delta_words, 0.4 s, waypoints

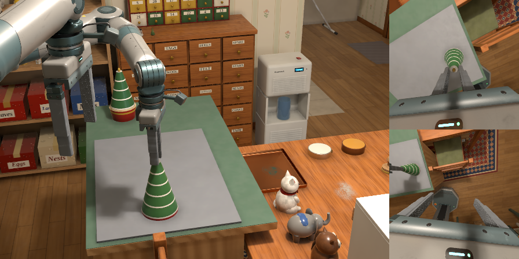R -241 468 885, 0 100 0, -14 0 -99, 128. L -132 753 1257, 0 100 0, -14 0 -99, 30. Base. Camera 947, -1 47 88, 100 3 0

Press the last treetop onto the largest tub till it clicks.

R away 1 L right 0 tipaway 0 close 30 B500500500
